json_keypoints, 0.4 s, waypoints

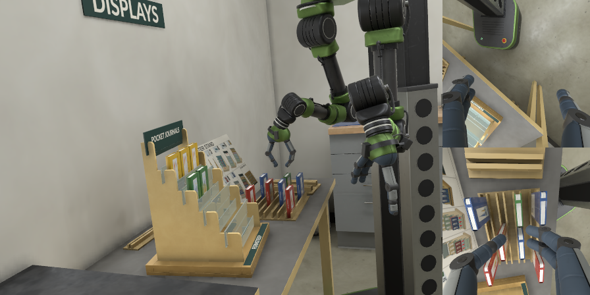R 290 -175 167, -1 1 -100, -84 55 1, 31, tips 0 -25 146, 12 24 147, -12 24 146. L 281 462 206, 0 -26 -97, 0 97 -26, 126, tips 0 75 145, 12 -74 147, -12 -74 147. Base. Camera 793 1304 504, -18 -97 -16, -97 20 -11
{"right": {"points": [291.1, -175.8, 286.9, 311.3, -188.9, 166.6, 268.2, -160.7, 167.3], "thumb": [0.0, -24.9, 145.6], "index": [11.5, 23.6, 146.6], "middle": [-11.5, 23.6, 146.3]}, "left": {"points": [280.6, 493.3, 322.2, 280.6, 532.5, 187.3, 281.3, 391.5, 225.4], "thumb": [0.0, 75.2, 145.4], "index": [11.5, -74.1, 146.5], "middle": [-11.5, -74.1, 146.5]}, "base": [0.0, 0.0, 0.000]}

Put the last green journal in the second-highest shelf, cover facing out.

{"right": {"points": [268.3, -201.1, 258.4, 285.9, -212.5, 137.5, 243.3, -184.2, 139.5], "thumb": [0.0, -25.0, 145.5], "index": [11.5, 23.2, 146.8], "middle": [-11.5, 23.7, 146.3]}, "left": {"points": [280.6, 493.3, 322.2, 280.5, 532.6, 187.3, 281.2, 391.5, 225.4]}, "base": [0.1, 0.1, 0.000]}
